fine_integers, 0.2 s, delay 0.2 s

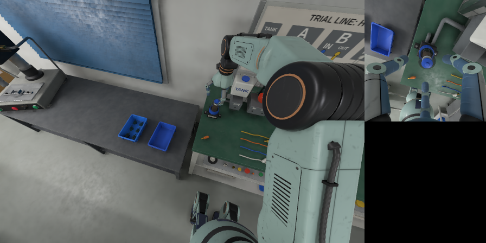R 550 200 158, 0 0 -100, -12 -99 0, 80, tips 0 -47 146, 42 24 147, -42 24 147. Base. Camera 43 231 647, 51 17 -84, 31 -95 0
54953,19959,15765,31346,-1889,-13,8003,0,-4730,14644,4187,2418,14683,-4188,2425,14683,0,0,0

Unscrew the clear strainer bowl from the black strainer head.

54949,19441,10213,31356,-1886,10,6558,0,-3939,14645,3561,1995,14684,-3562,2002,14685,5,-12,0
